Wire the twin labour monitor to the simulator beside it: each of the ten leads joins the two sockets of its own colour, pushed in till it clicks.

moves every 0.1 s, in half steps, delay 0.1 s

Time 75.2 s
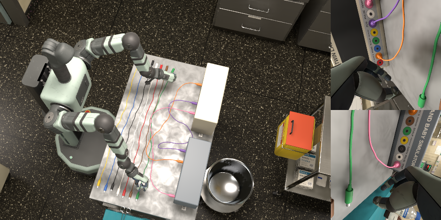C568 R475990334494568427600509501009t513525605i513555605m505537562r492534555e435890393 L520989510532571562412499547009t513476605i513446605m506463562r492466555e462887504

R486534495505534486500 L507528548501470498500e518544499
R491524496504522491500 L503518528500484500500
L499506513500494500500
L497500503
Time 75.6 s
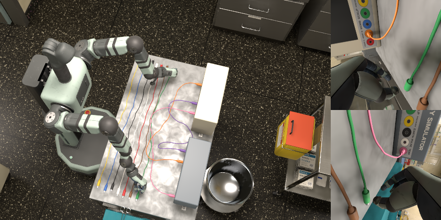C568 R472997333483571432597500476009t513525605i513555605m505537562r492534555e438897392 L521995521518571568403500526009t513476605i513446605m506463562r492466555e466895504

hold
hold
hold
hold
L500498500
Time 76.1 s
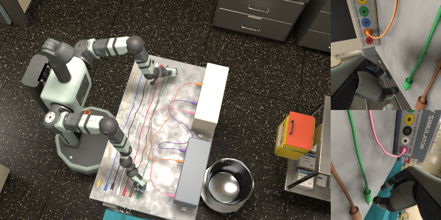C568 R472997333483571432597499475009t513525605i513555605m505537562r492534555e438898392 L521995521518571568403500525009t513476605i513446605m506463562r492466555e466895504

hold
hold
L498500499
hold
R498500501 L498500499
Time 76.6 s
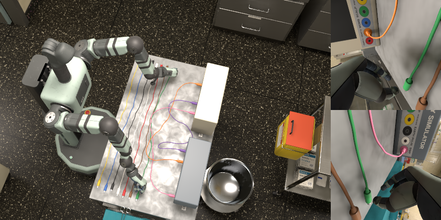C568 R472997333483571432597499475009t513525605i513555605m505537562r492534555e438898392 L521995521518571568403500525009t513476605i513446605m506463562r492466555e466895504

R496510501 L490510501500510500500
R493520504 L484524500500522500500
R493526506 L484532502500526500500
R497526505 L488532501499522498500
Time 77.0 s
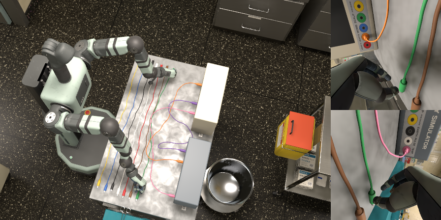C568 R471999333483571432597499475009t513525605i513555605m505537562r492534555e439900392 L520998521524571566406500535009t513476605i513446605m506463562r492466555e466896505

R499522502 L492528502500514500500
R498514501 L496524501
L498514499
hold
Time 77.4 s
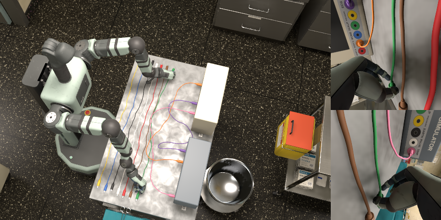C568 R471999334483571432597499475008t513525605i513555605m505537562r492534555e440904392 L519999521530570564410500543009t513476605i513446605m506463562r492466555e468900506

hold
Rt500503500i500498500 Lt500498500i500502500
Rt500506500i501495500 Lt500495500i500505500
hold
Rt500506500i500495500 Lt500495500i501506500
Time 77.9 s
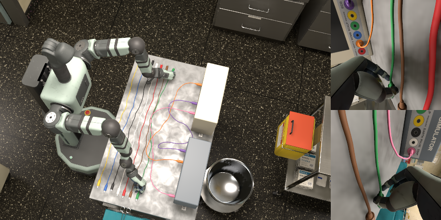C568 R471999334483571432597499475006t512527605i513553605m505537562r492534555e440904392 L519999521530570564410500543007t512474605i513446606m506463562r492466555e468901506

Rt500506500i500495500 Lt500495500i501507500
Rt500506500i500495500 Lt500495500i501508500
Rt500503499i500497499 Lt500495500i501509499
Rt501504498i501496498m500500499r500500499 Li501507499
